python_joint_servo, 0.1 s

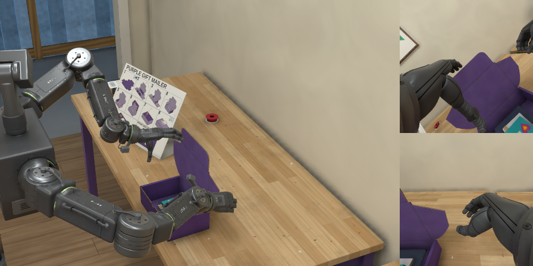R joints 83 63 -99 102 41 -23 104, 613 -225 971, 29 64 -72, 94 -32 9, 30, tips 13 18 105, 18 60 105, 3 61 105, -10 61 102, -23 63 92. L joints 115 26 -121 126 22 -71 114, 525 7 1058, 51 -13 -85, -83 19 -53, 81, tips 13 28 93, 17 -105 94, 3 -106 95, -10 -107 91, -25 -101 74. Torso joints 725. Base. Camera -128 -1585 2118, 38 78 -50, 90 -44 0
right.servo_j([1.445, 1.101, -1.734, 1.776, 0.710, -0.409, 1.814])
right.gripper.move(0.030)
right.move_thumb(0.013, 0.018, 0.105)
right.move_index(0.018, 0.060, 0.105)
right.move_middle(0.003, 0.061, 0.105)
right.move_ring(-0.010, 0.061, 0.102)
right.move_little(-0.023, 0.063, 0.092)
left.servo_j([1.999, 0.450, -2.105, 2.201, 0.384, -1.237, 1.987])
left.gripper.move(0.081)
left.move_thumb(0.013, 0.028, 0.093)
left.move_index(0.017, -0.105, 0.094)
left.move_middle(0.003, -0.106, 0.095)
left.move_ring(-0.010, -0.107, 0.091)
left.move_little(-0.025, -0.101, 0.074)
torso.move(0.725)
base.move(0.000, 0.000, 0.000)

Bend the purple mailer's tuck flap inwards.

right.servo_j([1.444, 1.101, -1.735, 1.773, 0.709, -0.407, 1.814])
right.move_thumb(0.012, 0.018, 0.105)
right.move_ring(-0.010, 0.062, 0.102)
left.servo_j([2.008, 0.422, -2.106, 1.972, 0.484, -1.023, 1.872])
left.move_thumb(0.012, 0.031, 0.089)
left.move_index(0.017, -0.110, 0.090)
left.move_middle(0.003, -0.111, 0.091)
left.move_ring(-0.010, -0.111, 0.088)
left.move_little(-0.026, -0.105, 0.070)
